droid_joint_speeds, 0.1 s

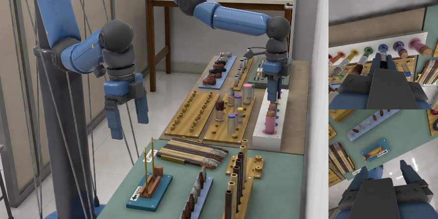R joints 23 19 99 3 -111 -22, 518 -391 200, 12 0 -99, 0 -100 0, 94. L joints -2 41 46 0 -86 0, 658 190 110, 1 0 -100, -4 -100 0, 20. Torso joints 832. Base. Camera 1201 -1242 704, -52 76 -39, 83 56 -2

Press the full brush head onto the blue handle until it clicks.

[0.03, -0.04, 0.07, 0.01, -0.02, -0.02, 0.00, -0.01, -0.10, 0.40, 0.00, -0.29, 0.01, 1.00, 0.003, 0.000, 0.000, 0.00]
